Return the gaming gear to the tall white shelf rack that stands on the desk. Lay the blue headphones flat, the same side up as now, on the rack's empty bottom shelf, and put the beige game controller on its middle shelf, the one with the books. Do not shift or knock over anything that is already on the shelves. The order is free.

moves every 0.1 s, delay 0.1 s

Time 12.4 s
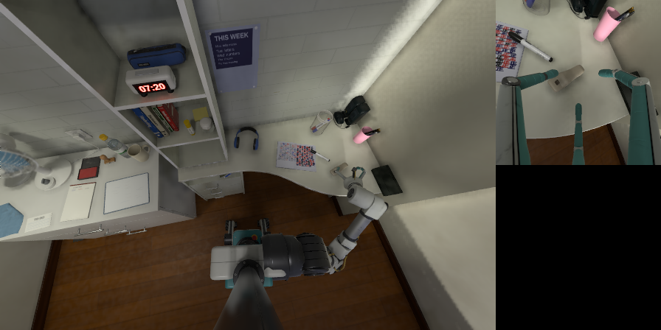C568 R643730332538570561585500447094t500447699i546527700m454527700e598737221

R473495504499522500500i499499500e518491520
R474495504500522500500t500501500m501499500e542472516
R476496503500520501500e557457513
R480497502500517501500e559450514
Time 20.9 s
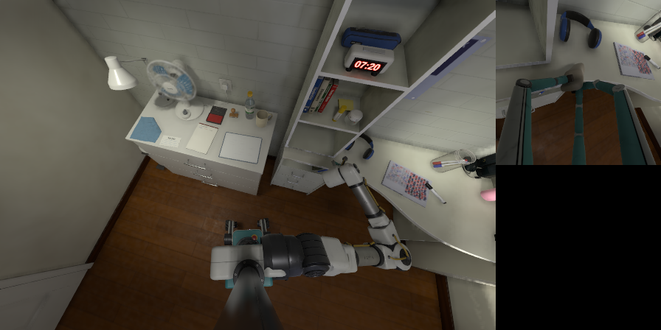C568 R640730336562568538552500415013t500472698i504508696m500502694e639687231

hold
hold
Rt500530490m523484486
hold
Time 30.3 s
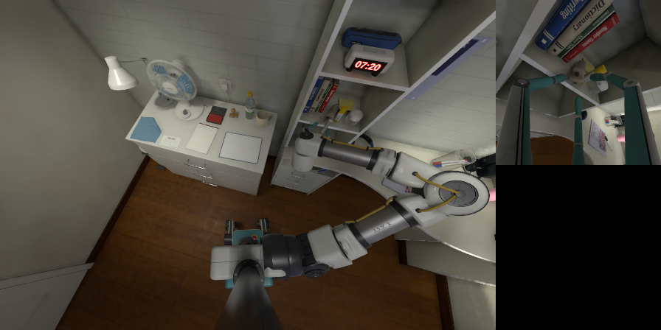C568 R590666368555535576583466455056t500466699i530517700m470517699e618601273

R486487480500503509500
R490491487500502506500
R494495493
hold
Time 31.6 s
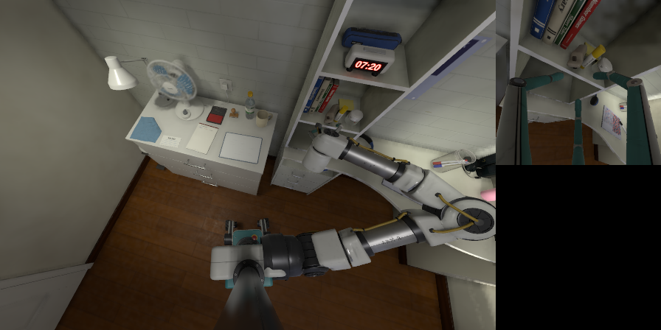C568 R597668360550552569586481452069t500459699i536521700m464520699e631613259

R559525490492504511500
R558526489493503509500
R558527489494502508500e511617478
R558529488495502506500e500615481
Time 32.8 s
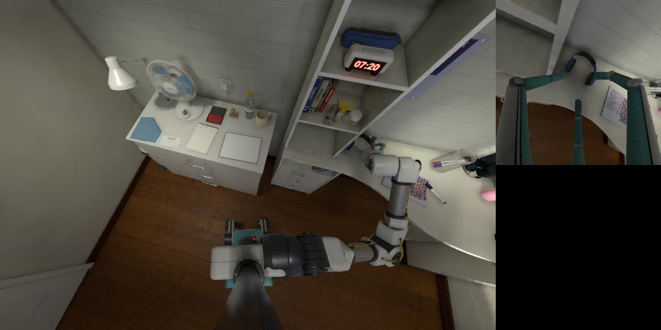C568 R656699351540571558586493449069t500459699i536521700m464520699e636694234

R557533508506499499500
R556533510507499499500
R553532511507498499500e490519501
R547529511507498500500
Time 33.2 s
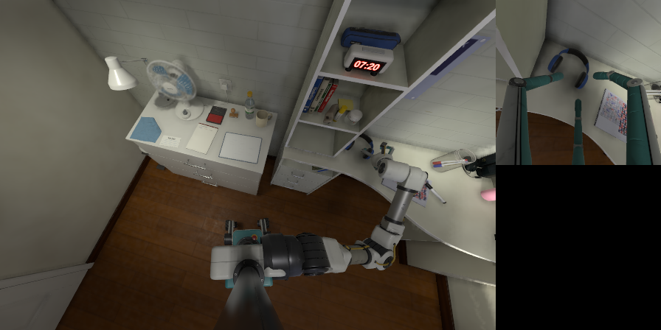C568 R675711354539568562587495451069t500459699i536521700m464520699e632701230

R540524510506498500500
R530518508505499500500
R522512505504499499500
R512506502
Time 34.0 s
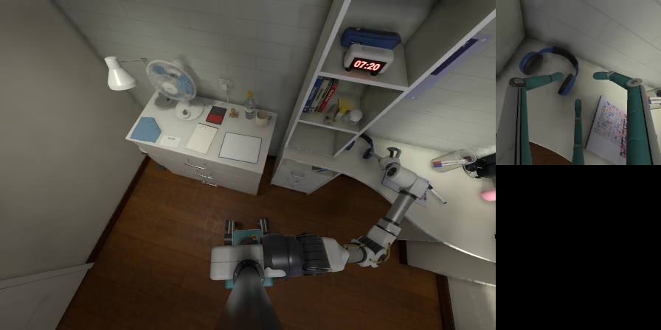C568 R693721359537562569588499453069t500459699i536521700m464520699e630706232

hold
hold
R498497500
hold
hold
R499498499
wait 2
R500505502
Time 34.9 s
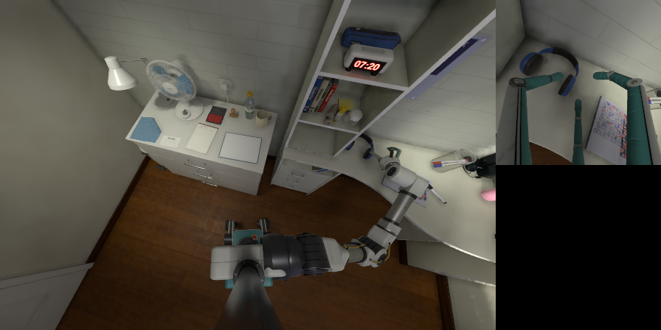C568 R693721359537562569588499453069t500459699i536521700m464520699e630706232

R502514506500501500500
R505525512
R507531516501501500500e494509516
R508535516501501500500
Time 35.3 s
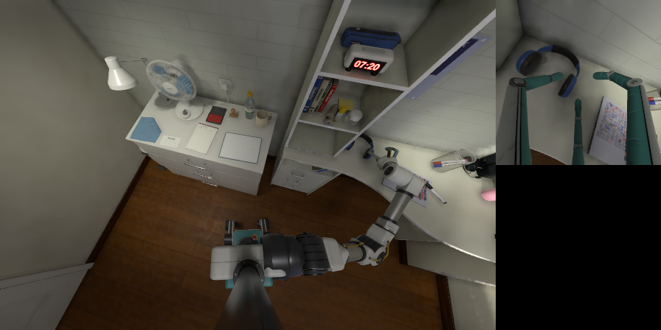C568 R694727362538562569588499452069t500459699i536521700m464520699e630706233

R507534514
R505531512
R504527510
R503523508
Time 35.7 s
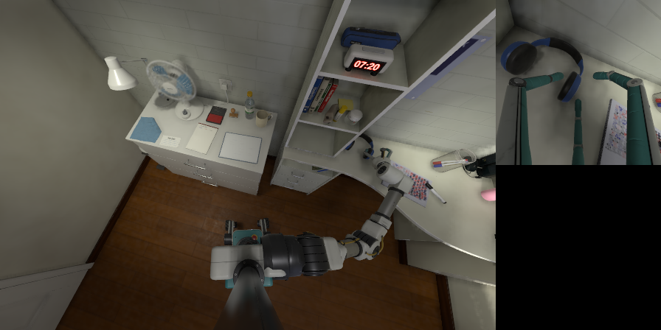C568 R697739367538562569588500452069t500459699i536521700m464520699e628709238

R503518506
R501511503
R500504501
hold
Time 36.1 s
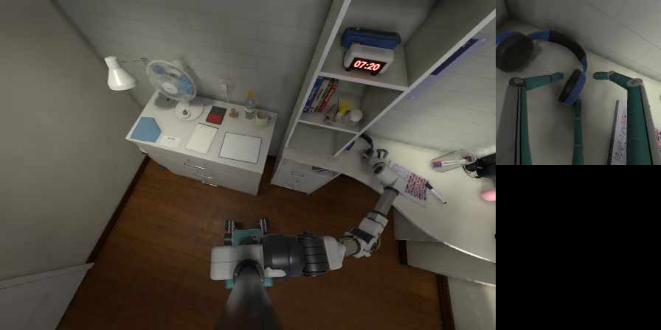C568 R698745369538561569588500452069t500459699i536521700m464520699e626710241

Rt500503500i498498500m502499500
Rt500505500i496497500m504498500
Ri496497500
Rt500505500i495498500m504498500
Rt500505500i495498500m504498500
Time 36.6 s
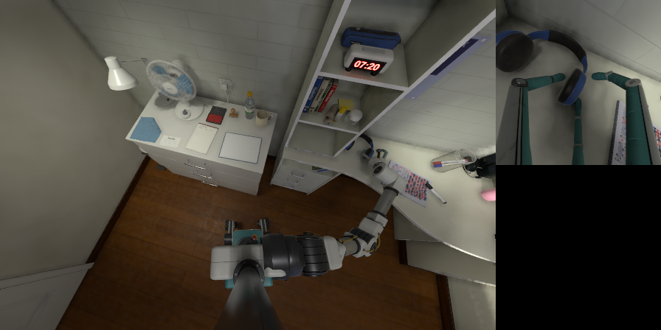C568 R698745369538561569588500452062t500463699i533518700m467519699e626711241

Rt500505500i495498500m504498500
Rt500505500i495497500m504498500
Rt500505500i495497500m504498500
Rt500501500i495497500m504498500
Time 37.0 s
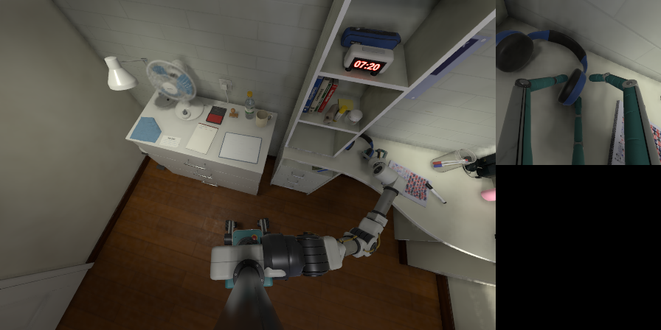C568 R698745369538561569588500452051t500469699i527516700m472516699e626711241

Rt500499500i495497500m504498500
Ri495497500m504498500
Ri500500499m504498500
Rm504498500
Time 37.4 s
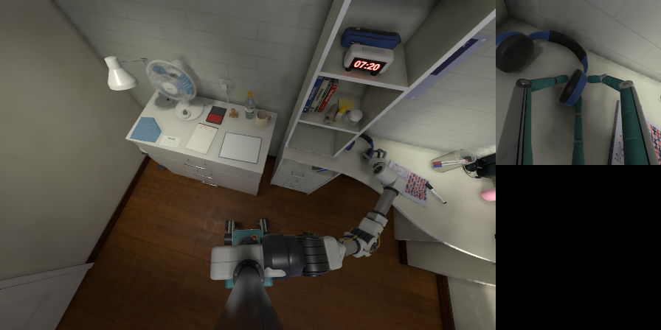C568 R699745369538561569587500452043t500469700i522513700m476514699e626711241

Ri502501500m504498500
Rm504497500
Rt500507499i493495499m507495498
Rt500519495i477487492m521487492
Rt500530490i465479484m534480484
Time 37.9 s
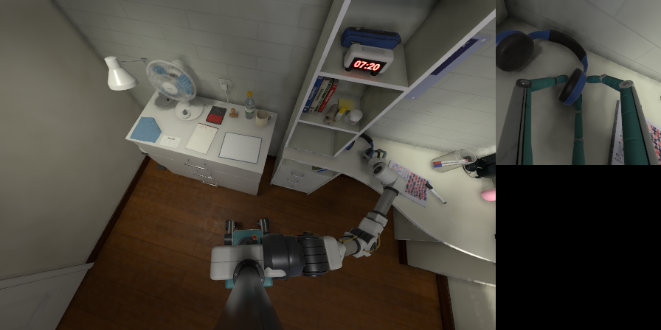C568 R698745369538561569588500452037t500470700i520512699m481512699e626711241

Rt500533488i468479484m534477482
Rt500536487i478477488m528474484
Rt500534489i485476491m516474489
Ri486475491m515472489
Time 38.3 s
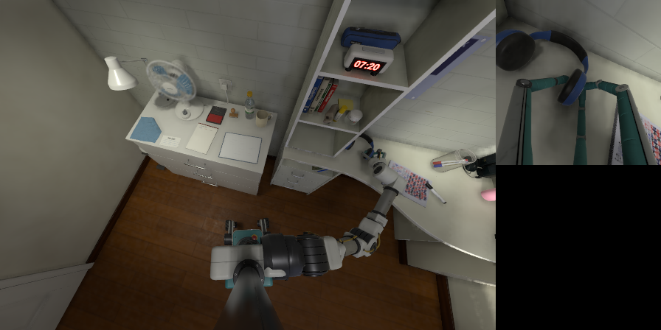C568 R698745369538561569588500452023t500472699i505511695m496512695e626711241

Rm514472489
Ri487474490m513471489
Rt500535488i488474491m512471489
R498494497i489474491
R497487495i491475492m511471490e500500500
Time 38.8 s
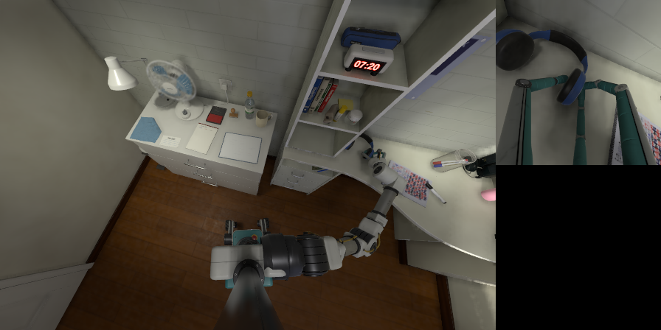C568 R698745369538561569587500452022t500470699i505510695m496510696e626711241

R495476490i492475492m510471490e502498495
R493464485i492475492m508471490
R492453478501500502500i492476492m506471491
R493446471502501503500t500538487i492476492m504470491
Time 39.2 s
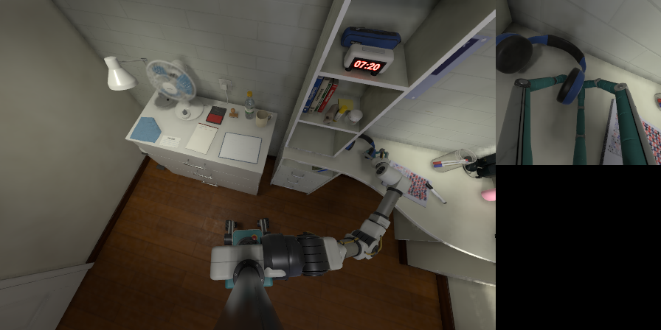C568 R697738366538561569587500451021t500469699i507508696m497509695e627710238

R494444464503501505500i493476493m503470492e505492478
R495444458503501505500i494475493m503471492e502496477
R493445454503501506500e500498478
R491447450502500505500e499499477
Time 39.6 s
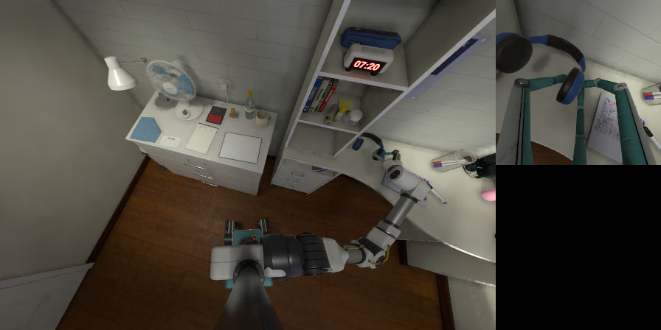C568 R695720355536561570587505451021t500468699i508507696m497508695e629707230

R486451448502500505500i494475492m502472493
R480456446501499504500
R472466446500499503500
R463478446499498502500
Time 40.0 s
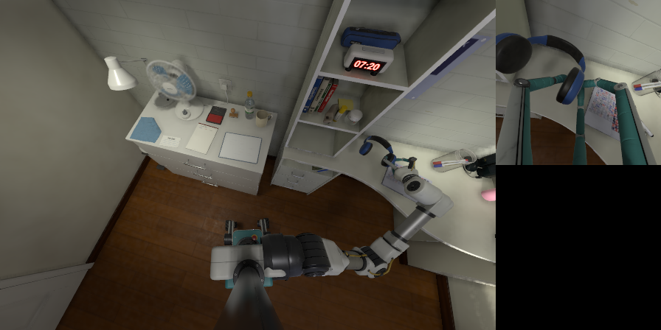C568 R690705338533562571587510451021t500468699i508507696m497508695e628707222

R456494450497497500500
R450510456496495498500e472524467
R446523465495495496500e467527467
R444531473495494495500t500540486i493475492m501472493e464528468
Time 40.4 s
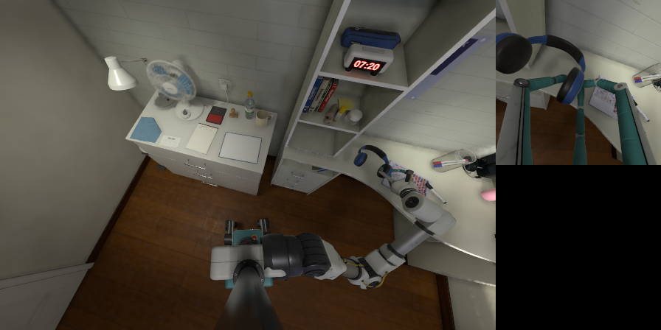C568 R676704322531564570588508454021t500468699i508507696m497508695e622712211

R442535481495494495500e464525470
R441536487496493496500e463523472
R439534494497492497500e464521477
R438531501499491497500
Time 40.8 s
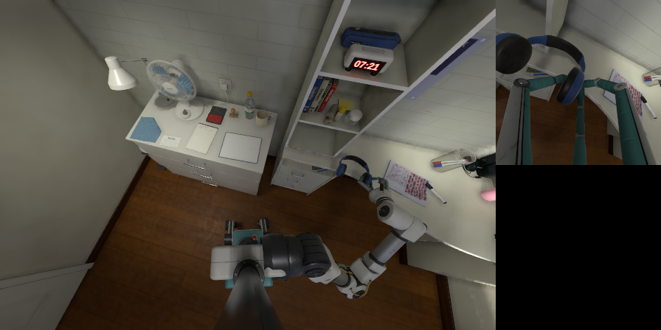C568 R657716316531566569592499460021t500468699i508507696m497508695e610721200

R437527509500491498500m500472493
R437523516501491499500
R438518522502491500500
R440514527503491501500e485515509
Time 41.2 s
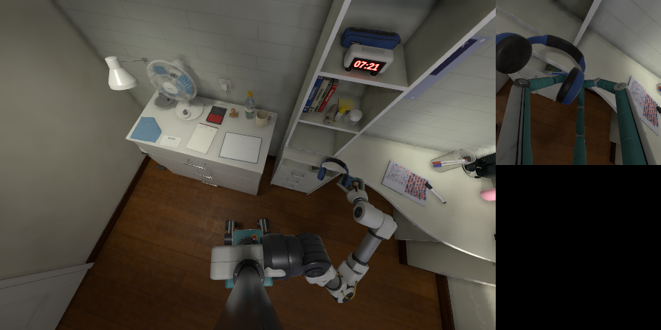C568 R636726319526565571595496469021t500468699i508507696m497508695e599727195

R444510530504491502500e489515514
R451507529504492502500m499473494e492514517
R462504525503493502500
R472502518503495502500
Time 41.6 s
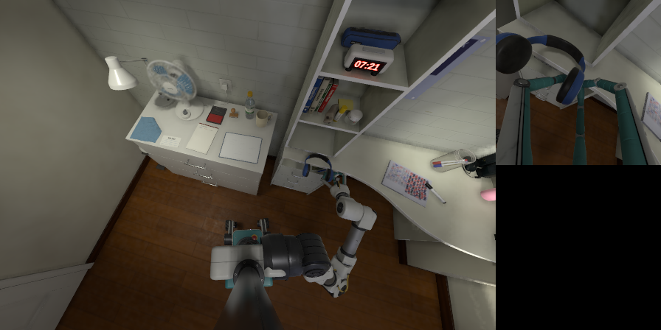C568 R618729329518563576598498478021t500468699i508507696m497508695e596731199

R482500512
R490499505
R495498502501499501500
hold
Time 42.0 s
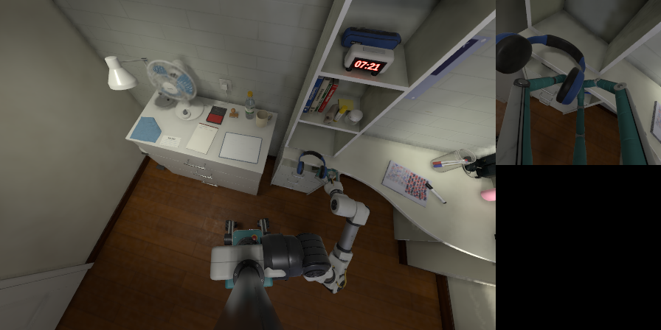C568 R612730334515561577598499481021t500468699i508507696m497508696e595733202

hold
hold
R501498507
R503498516
R505498530500500501500
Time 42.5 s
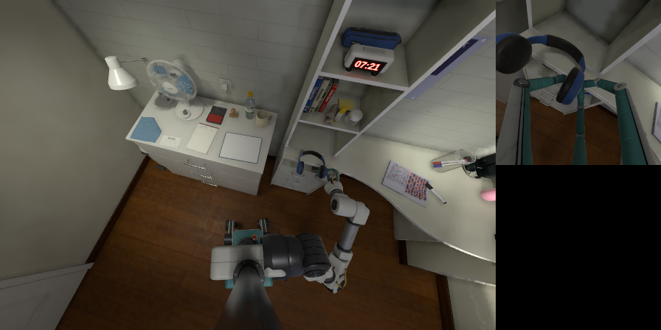C568 R612730334514561578598500482021t500468699i508507696m497508696e595733203

R506499539e518501540
R508498547e519500547
R509499550e517499549
R508500551e516497548
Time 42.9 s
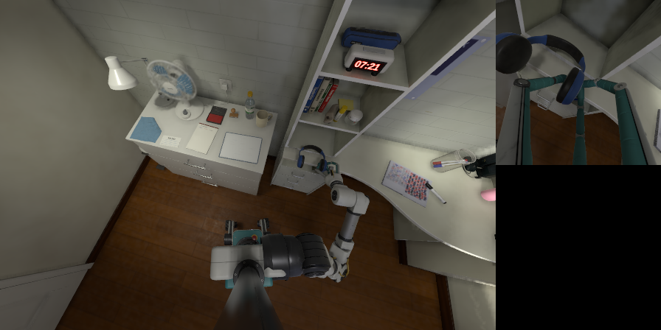C568 R614730346514562578598500482021t500468699i508507696m497508696e601734215

R508500550e513496546
R508500549e510496544
R507500548e508495543
R507501547e506495542
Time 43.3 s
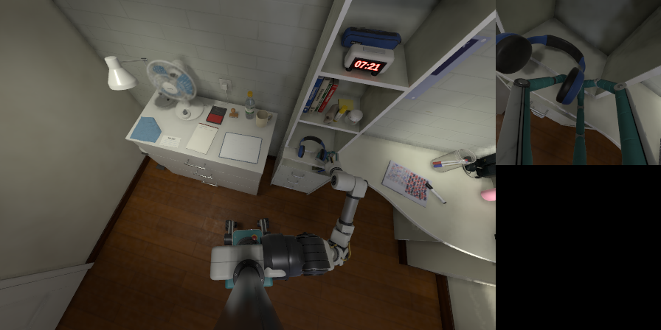C568 R618731363514562577598500482021t500468699i508507696m497508696e606732231

R507501547e504494542
R507502546e501494540
R506503543e499494537
R505507533e497497527
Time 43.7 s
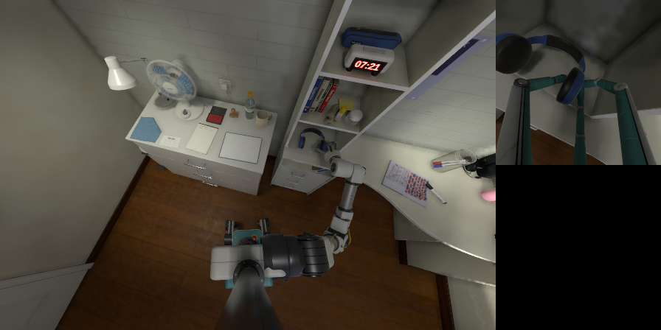C568 R620732380514562577598500482021t500468699i508507696m497508696e608730245

R503511522e496500516
R501514512e495503506
R500514506e495503502
R500513504e495503500
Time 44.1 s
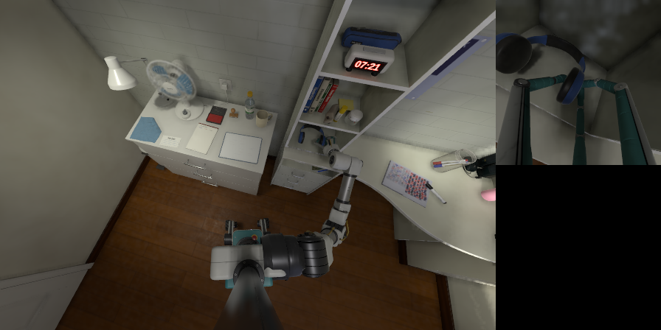C568 R622736389514562577598500482021t500468699i508507696m497508696e607730252

R500512503e496503500
Re497502501
R499503500
hold
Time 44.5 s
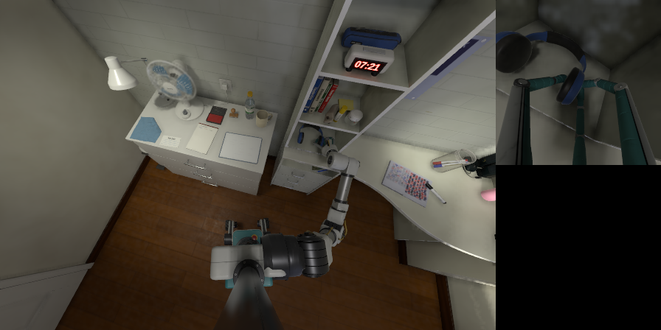C568 R622741391514562578598501482021t500468699i508507696m496508696e605731252

hold
hold
Rt500531491i491487495m503484496
Rt500511498i498494499m500494499
R499498499500500499500t500499500i501500500m499500500
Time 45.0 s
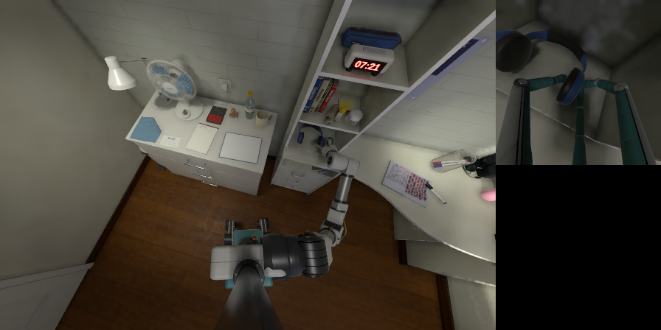C568 R622741391514561578598501482022t500468699i507507696m496508696e605731252

Rt500498500i502500500m499500500
Rt500498500i503500500m498500500
Rt500499500i503500500m498500500
Rt500495500i508503501m492503501
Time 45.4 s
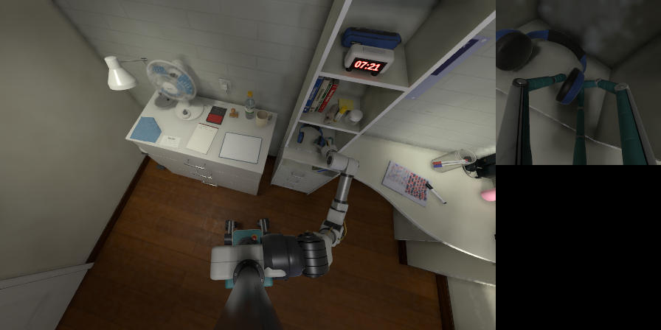C568 R622741391514561578598500482026t500465699i508509696m494510697e605731252

Rt500488500i522510502m477509502
Rt500486500i523511502m473511502
Rt500492500i518509502
Rt500499500m490504501
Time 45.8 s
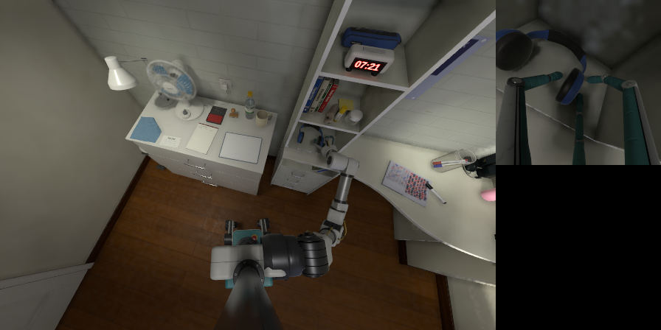C568 R622741391514561578598500482060t500454699i527517698m475517699e605731252

Rt500504501
Rt500505500
Rt500505500i501500500
Rt500504500
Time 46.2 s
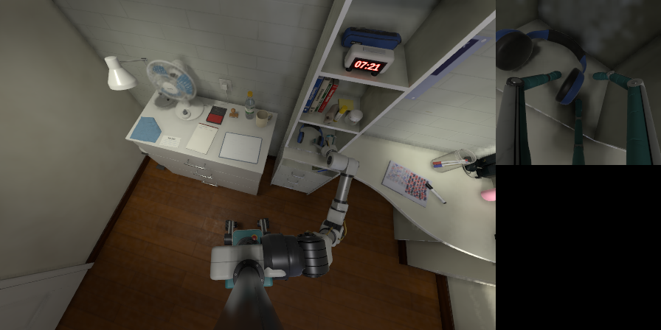C568 R622741391514561578598500482072t500455700i535521699m465521700e605731252

hold
R499498498
R498495494
R497491487
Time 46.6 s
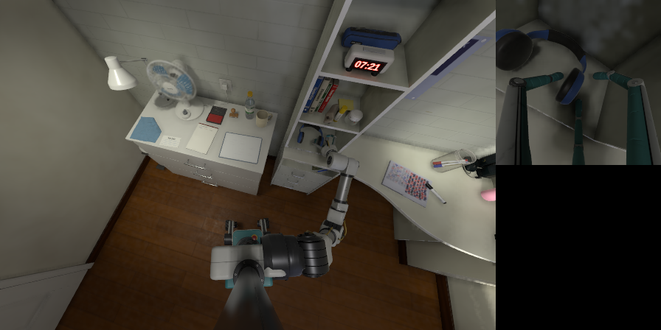C568 R622741391514561578598500482070t500458700i535521699m465521700e605731252

R496486480
R495484475
R494483472e504500482
R494482470e503500481
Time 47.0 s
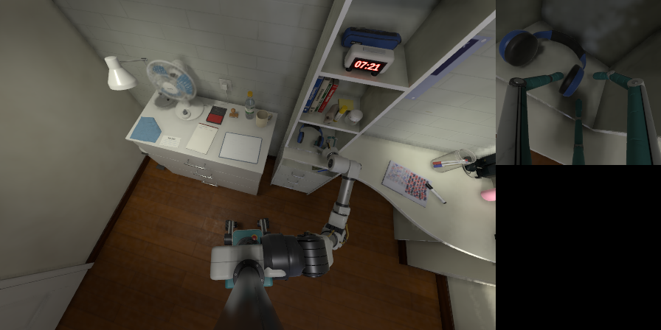C568 R621737385514561578598500482070t500458700i535521699m465521700e607731248

R493480465e503500478
R492478460e504499474
R491477455e504499470
R491477453e503499468
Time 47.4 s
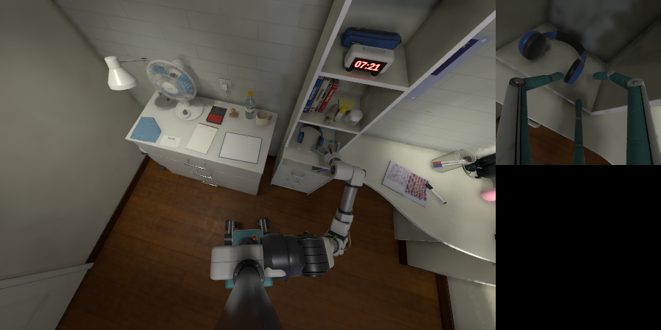C568 R619731373514561578598500482070t500458700i535521699m465521700e608731240

R491478455e501499470
R492480460e500499474
R493485469e499499480
R495489478e500499486
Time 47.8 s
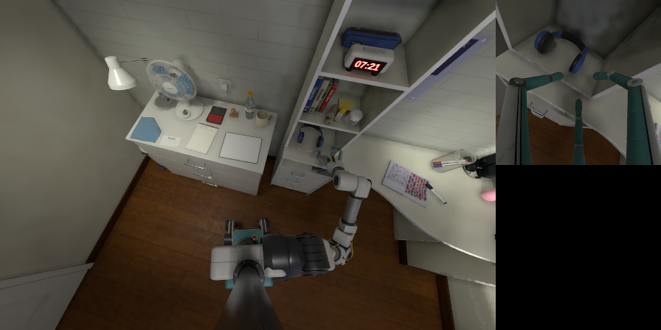C568 R617724359514561578598500482070t500458700i536521699m465521700e608731230

R497493487e500499492
Re500499496
hold
hold
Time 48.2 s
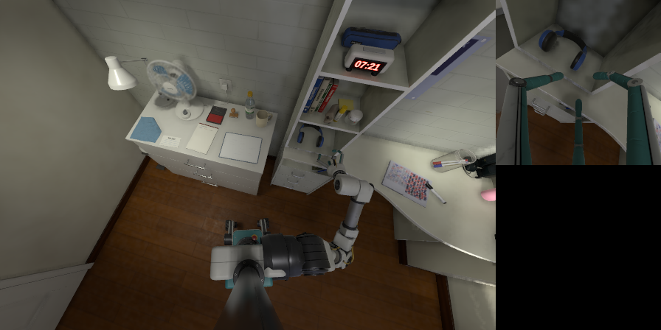C568 R616722354514561578598500482070t500458700i536521699m465521700e608731226

hold
hold
hold
hold
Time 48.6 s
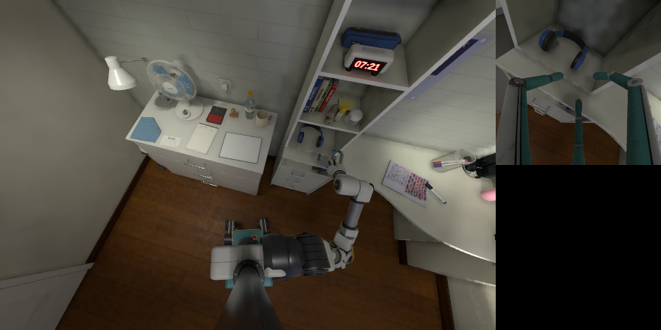C568 R616722354514561578598500482070t500458700i536521699m465521700e608731226

hold
hold
hold
hold
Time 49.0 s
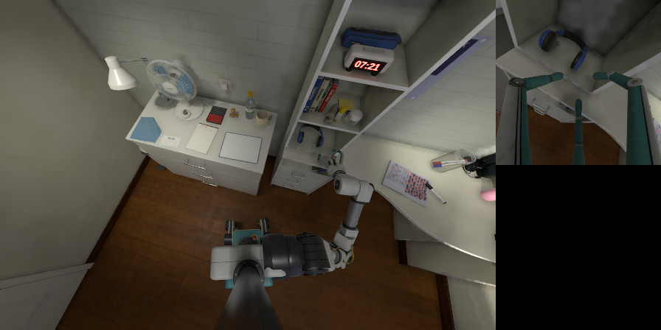C568 R616722355514561578598500482070t500458700i536521699m465521700e608731226

done
